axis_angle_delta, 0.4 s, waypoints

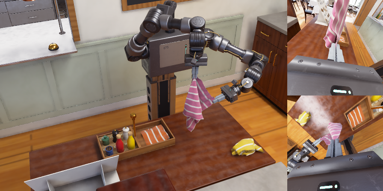R 541 -71 451, -2 1 -100, -37 -93 0, 2. L 523 79 236, -3 -96 -28, -100 3 0, 2. Base. Camera 1726 -731 1272, -78 25 -57, 33 94 -4

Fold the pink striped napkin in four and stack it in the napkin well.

right position: 1.4 -0.1 -1.0; rotation: 0.03 0.05 -1.00 16.5; gripper: 0.4
left position: 2.1 3.4 1.9; rotation: 1.00 0.00 0.04 11.1; gripper: 0.4
base: 0.0 0.0 0.0
